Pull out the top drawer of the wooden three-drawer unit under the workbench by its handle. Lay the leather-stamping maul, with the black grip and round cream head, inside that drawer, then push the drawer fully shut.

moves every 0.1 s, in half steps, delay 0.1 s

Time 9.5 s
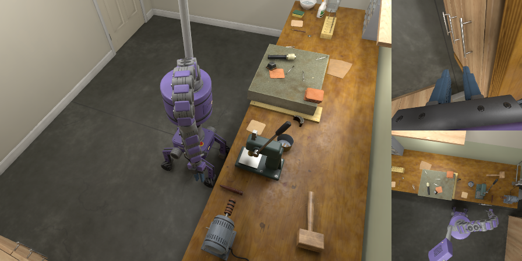C553 R472870428512593465588474461026e459754465

R499540502e498546499
R501534502e498540501
R501518502e497526503
hold
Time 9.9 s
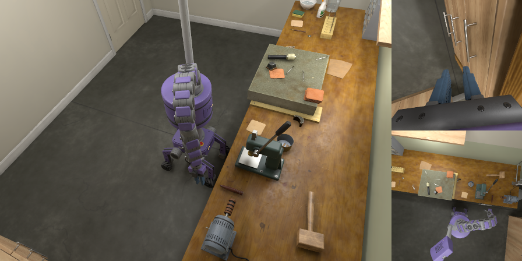C553 R472879428512593465588474461026e459763465

hold
hold
hold
hold
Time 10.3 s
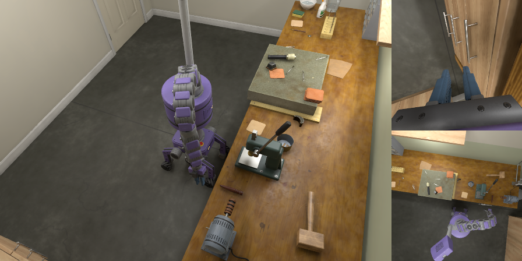C553 R472880428512593465588474461026e459764466

R501516502494502493500
R502538501488502487500
R513558494484502480500
R524570489480504475500
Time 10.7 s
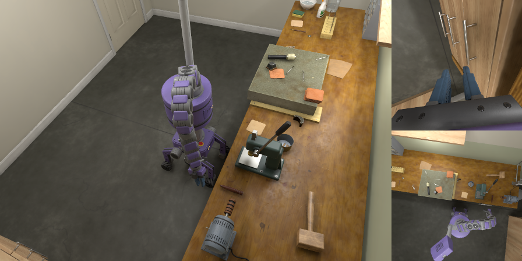C553 R473886428518590460586466462026e456770466

R532572482481504476500
R539562478486502479500
R534548480491500484500
R522528483495500489500
